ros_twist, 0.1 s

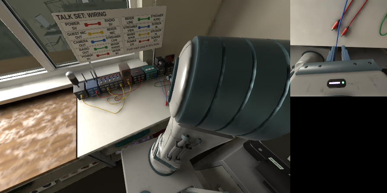R 275 -161 71, -10 -3 -99, 24 -97 0, 20. Base. Camera -3 125 547, 62 -21 -75, -32 -95 0

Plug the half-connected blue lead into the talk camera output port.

twist: {linear: {x: -0.013, y: 0.017, z: -0.078}, angular: {x: 0.00, y: 0.02, z: -0.59}}
gripper: {position: 0.020}
cmd_vel: {linear: {x: 0.000, y: 0.000}, angular: {z: 0.00}}
